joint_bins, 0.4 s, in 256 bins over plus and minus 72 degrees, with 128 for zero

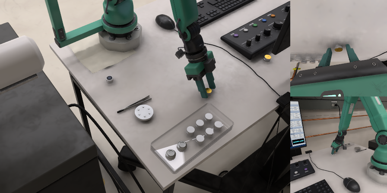R joints -11 25 134 -9 172, 421 80 19, 49 9 -87, -31 95 -7, 46. Camera 834 -490 781, -52 38 -77, 59 81 1

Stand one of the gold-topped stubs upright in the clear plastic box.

128 128 128 128 128 27
